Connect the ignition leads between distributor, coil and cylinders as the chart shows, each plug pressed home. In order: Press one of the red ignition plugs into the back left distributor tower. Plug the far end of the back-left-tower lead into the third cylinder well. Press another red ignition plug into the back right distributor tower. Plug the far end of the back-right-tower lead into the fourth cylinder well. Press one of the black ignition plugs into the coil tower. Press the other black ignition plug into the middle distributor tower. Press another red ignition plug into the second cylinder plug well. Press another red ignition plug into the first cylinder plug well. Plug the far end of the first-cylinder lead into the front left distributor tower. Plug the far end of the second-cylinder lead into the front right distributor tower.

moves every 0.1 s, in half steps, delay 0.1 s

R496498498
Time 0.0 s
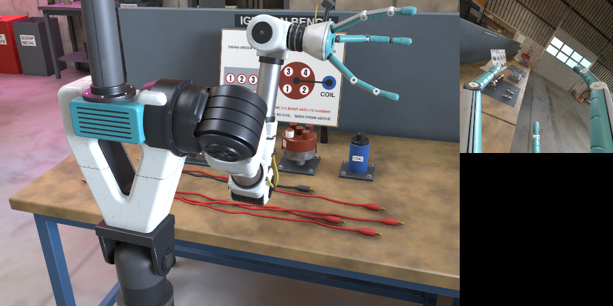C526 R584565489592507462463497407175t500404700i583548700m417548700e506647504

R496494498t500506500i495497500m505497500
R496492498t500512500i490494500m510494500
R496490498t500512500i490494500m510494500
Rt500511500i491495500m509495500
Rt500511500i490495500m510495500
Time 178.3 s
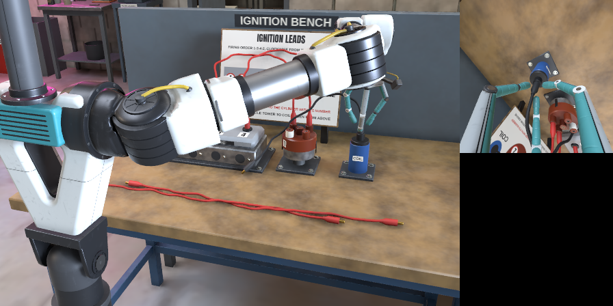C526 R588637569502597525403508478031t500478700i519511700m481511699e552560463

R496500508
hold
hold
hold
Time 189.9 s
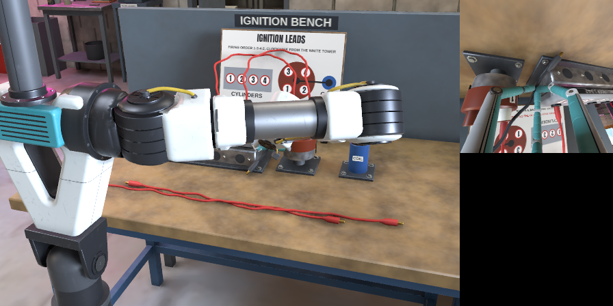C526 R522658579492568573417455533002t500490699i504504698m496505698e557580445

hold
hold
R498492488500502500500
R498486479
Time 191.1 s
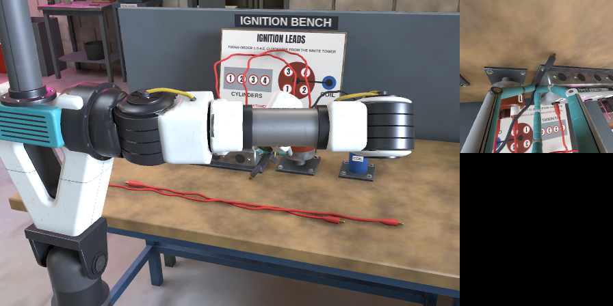C526 R522655564495569572422453540002t500490699i504504698m496505698e558581430

R495514460
R497516471
R497512484t500507497i495496497m504494497
R498506491t500499500i503501500m496499500
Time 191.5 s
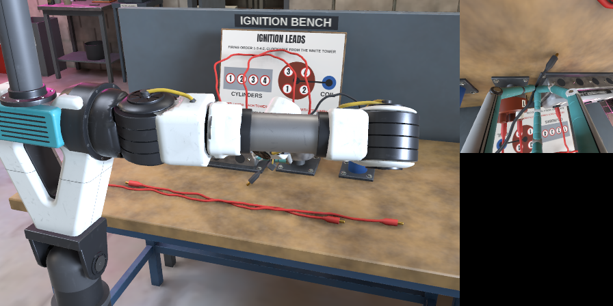C526 R522657557497570571424452544002t500490699i504504698m496505698e557582424

Rt500494500i509504501m490502501
Rt500494501i510505502m489503502
Rt500495501m491503502
Rt500497501i504502501m496502501
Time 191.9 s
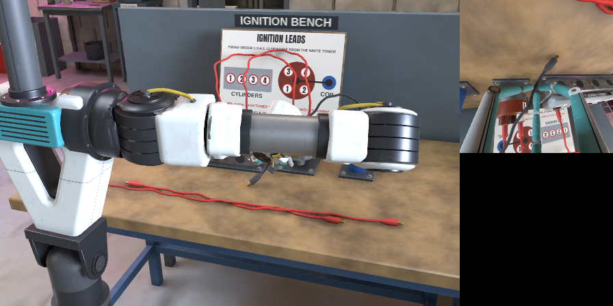C526 R522658556497570571424452544015t500485699i511507699m488507699e557583423

Rt500494500i506503500m495503500
hold
hold
hold
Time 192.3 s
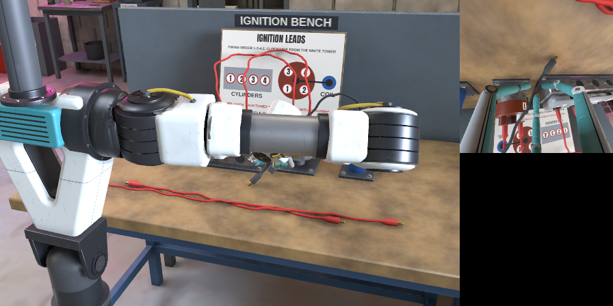C526 R522658556497570571424452544029t500479700i518511700m482510699e557583423

hold
hold
R497490497498500501500
R498482494498498501500
R498470488500498503500
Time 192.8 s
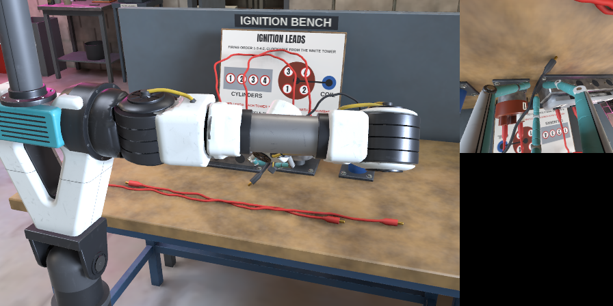C526 R522658556496571571424452544032t500478699i519511700m481511699e557582423

R499460483500498503500
R500450479498498501500
R499444477498498501500
R496456483498498501500
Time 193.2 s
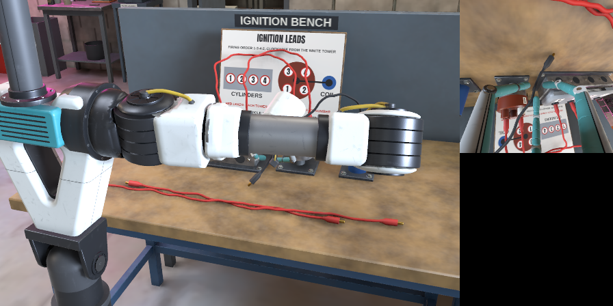C526 R523652554495571570424451543032t500478699i519511700m481511699e556582419

hold
hold
hold
hold
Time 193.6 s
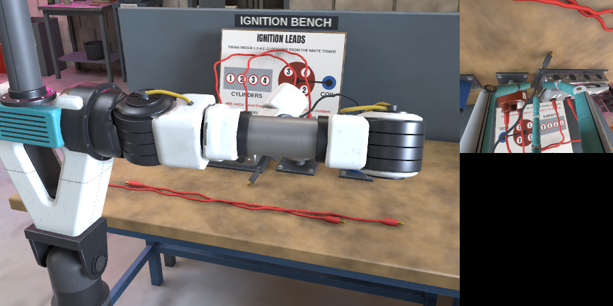C526 R522648552494571570424451543032t500478699i519511700m481511699e556581416

hold
hold
hold
hold
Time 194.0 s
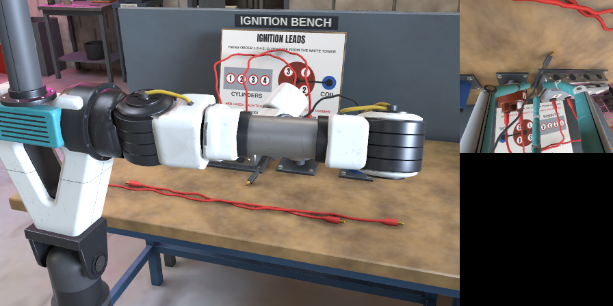C526 R522648552494571570424451543032t500478699i519511700m481511699e556581416

hold
hold
hold
hold
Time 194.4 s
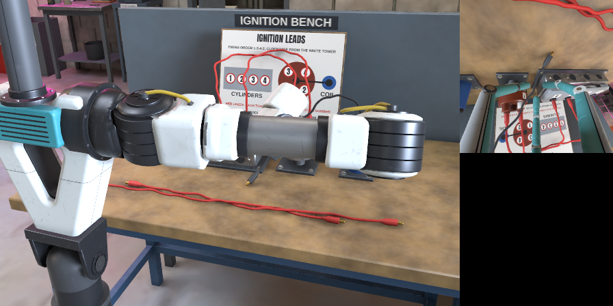C526 R522648552494571570424451543032t500478699i519511700m481511699e556581416

hold
hold
hold
hold
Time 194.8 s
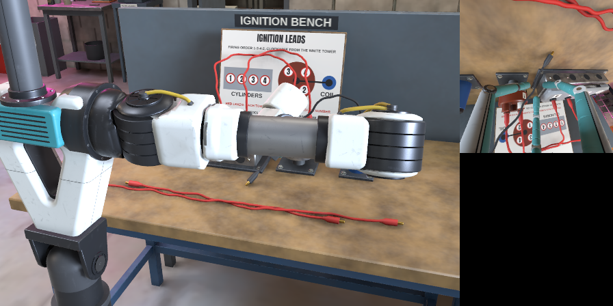C526 R522648552494571570424451543032t500478699i519511700m481511699e556581416

hold
hold
hold
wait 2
R497502500496494501500t500501500i499499500m501500500
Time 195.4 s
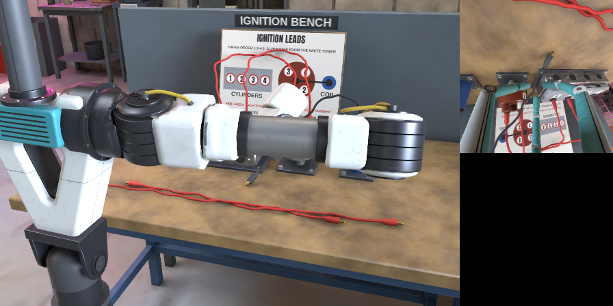C526 R522648552494571570424451543032t500478699i519511700m481511699e556581416

R496506501494488502500
R493510504490480503500
R488516505487472506500
R485520504484466509500
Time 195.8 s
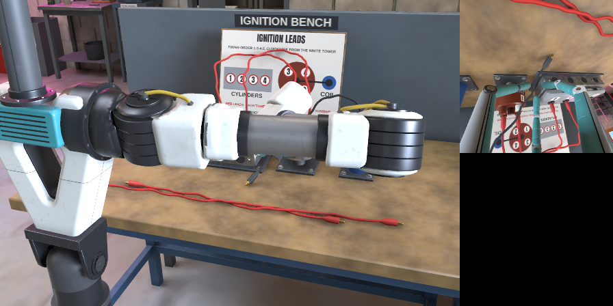C526 R522649552488574567422452540030t500479699i519510700m482511699e556580417

R485524507481460508500
R485526507479458510500
R482526507479456510500e508472569
R481526508479456510500
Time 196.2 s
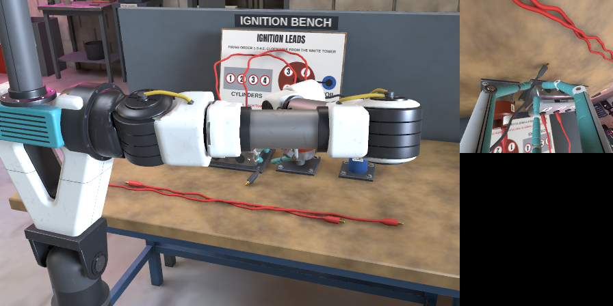C526 R519654552472579555417451528030t500479699i519510700m482511699e557578423

R480526507479456510500
R479528510479456510500
R479528510479456510500
R479526510479456510500
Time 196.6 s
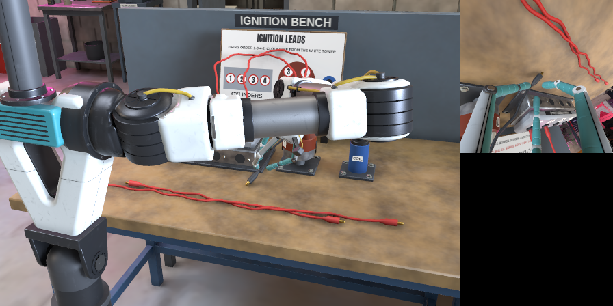C526 R516659553456582537415449513030t500479699i519510700m482511699e558574436

R478526508479458510500
R481522508481462508500
R482520507484468506500e484504584
R487516506487474506500e484504574
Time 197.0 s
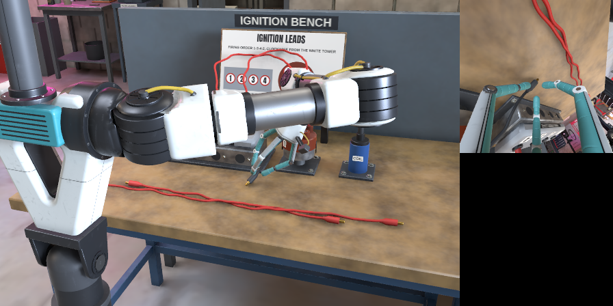C526 R512664553446582517416445500030t500479699i518510700m482511699e556574452

R488512505490480503500
hold
hold
R497498497500498500500
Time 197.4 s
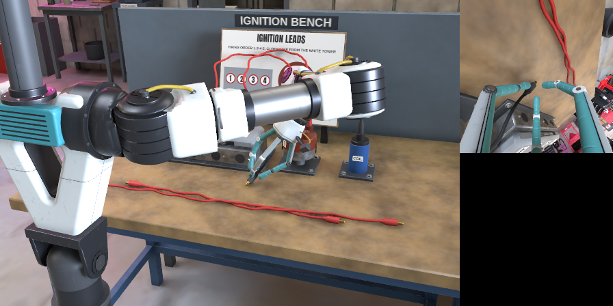C526 R511666553443582507418443494030t500479699i518510700m482511699e554574461

hold
hold
hold
R494506505
R492514512500498500500
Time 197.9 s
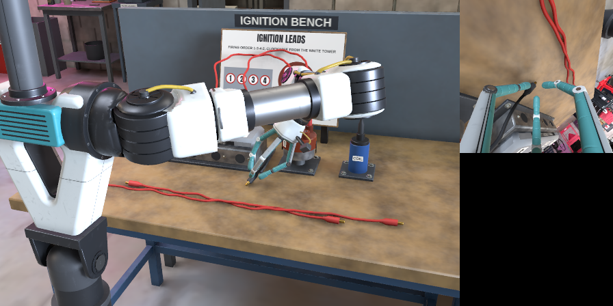C526 R511666553443582506418443493030t500479699i518510700m482511699e554574462

R490522519
R490526522
R491526521
R493522516
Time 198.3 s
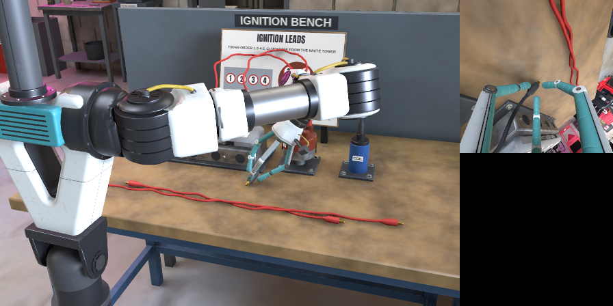C526 R510670556443582506418443493030t500479699i518510700m482511699e553576465

R496512511
hold
R496500501
hold
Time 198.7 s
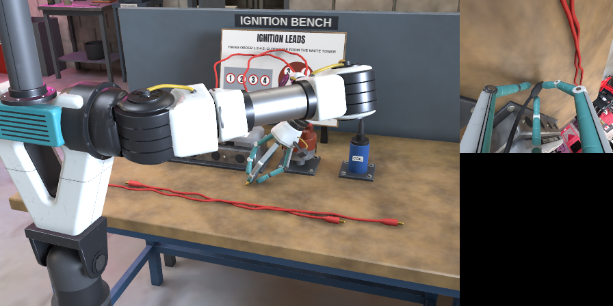C526 R509672558443582506418443493029t500479699i519510700m482511699e552578468

Rt500501500i497499499m502498499
Rt500506498i491495497m508495497
Rt500512496i484491494m516491494
Rt500515495i481489493m519489493
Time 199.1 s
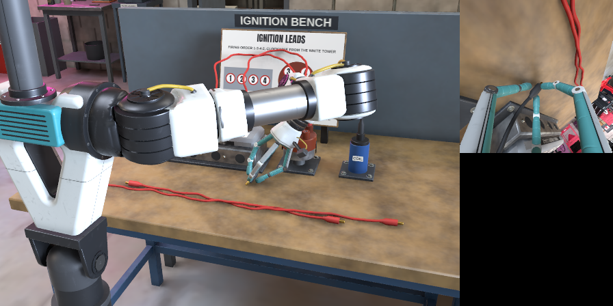C526 R509672558443582506418443493018t500484698i513508698m487508697e552578468

Rt500510497i487493496m513492496
Rt500511497i485491495m514491495
Rm514490494
Ri486491494
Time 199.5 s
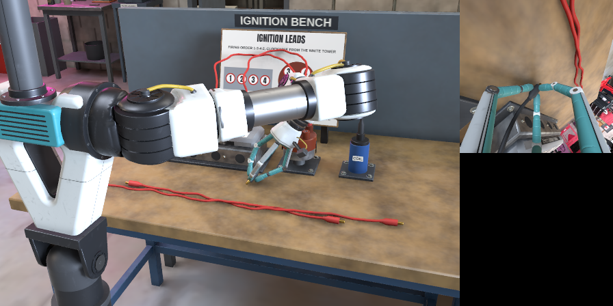C526 R509672558443582506418443493013t500486697i510506697m489507697e552578468

hold
hold
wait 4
R499484498
R499468498
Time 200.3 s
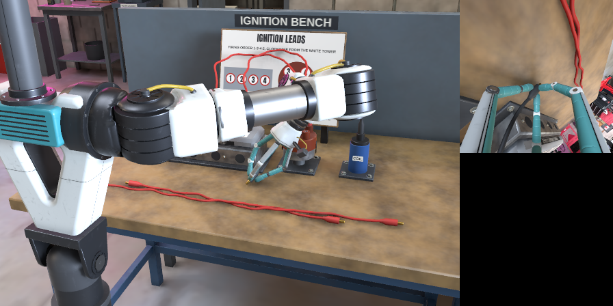C526 R509672558443582506418443493013t500486697i510506697m489507697e552578468

R500444500502500496500e504474486
R499422498502500493500e504464483
R501398502505500488500t500511496i488493495m513489494e506450476
R504380502507500481500e504442468
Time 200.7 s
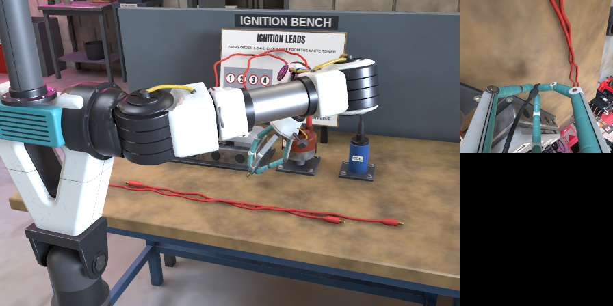C526 R510664558444583507417445492012t500486697i509505697m489507697e552574466

R507368502512498474500e505440462
R510362502514498467500e502436462
R511358504514500464500e499436464
R511358504516500463500e496436467
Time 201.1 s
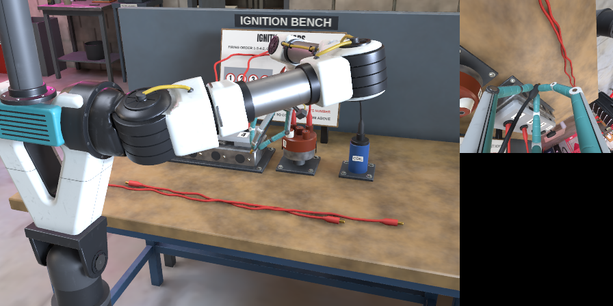C526 R512644559456589512410458489012t500486697i509506697m489507697e553565461

R511358504516500463500
R514360504516500463500
R522366510516500460500m513488494
R534382519518500459500e488454492
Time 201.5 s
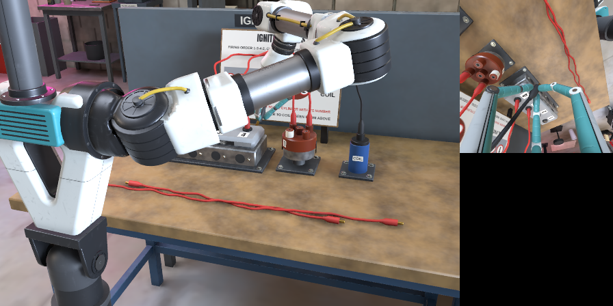C526 R516623560475595520404478486012t500486697i509506697m489507697e552555456

R554416533519500458500e489464499
R573458546518500459500e492480506
R586504556516500463500e497502515
R591538562514500467500e500514521
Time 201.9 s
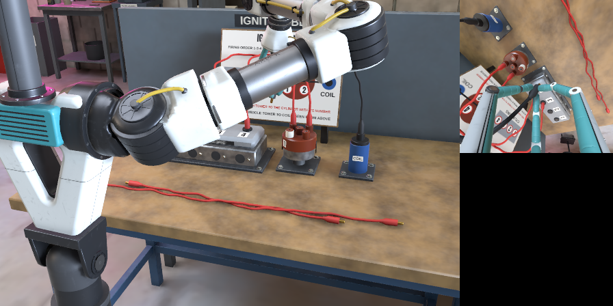C526 R526610566497595530401501485012t500486697i508506697m489506697e550548456

R584564563512500474500i490492495
R571578560510500478500
R552582553
R536580543505500490500
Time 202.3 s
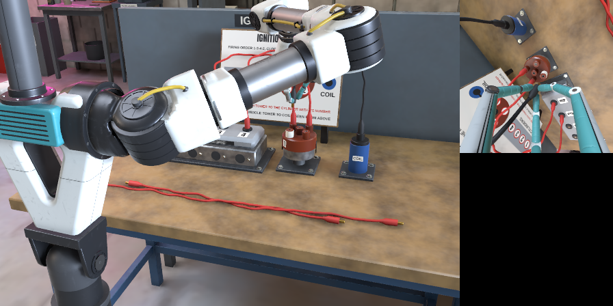C526 R541620577510593535402516485012t500486697i509505697m489506697e550551460

R520566533
R511552522
R504532515
hold
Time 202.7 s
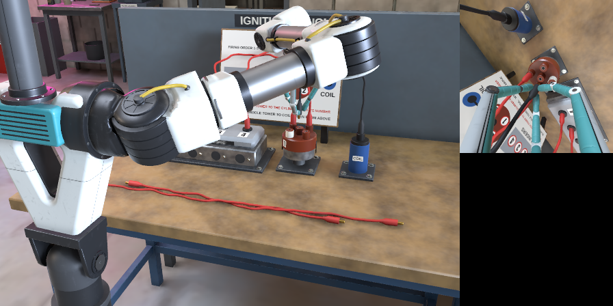C526 R545631583512592536403518485012t500486697i509505697m489506697e550556465

R498504501502502499500
hold
hold
hold
